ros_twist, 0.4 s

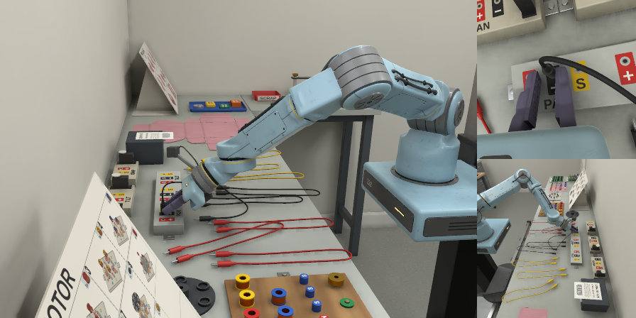R 720 85 44, 80 0 -60, -1 -100 0, 18. Base. Camera 711 1104 511, -14 -93 -33, -99 14 2

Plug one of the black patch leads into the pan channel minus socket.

twist: {linear: {x: -0.039, y: -0.005, z: 0.049}, angular: {x: 0.00, y: 0.00, z: 0.00}}
gripper: {position: 0.018}
cmd_vel: {linear: {x: 0.000, y: 0.000}, angular: {z: 0.000}}
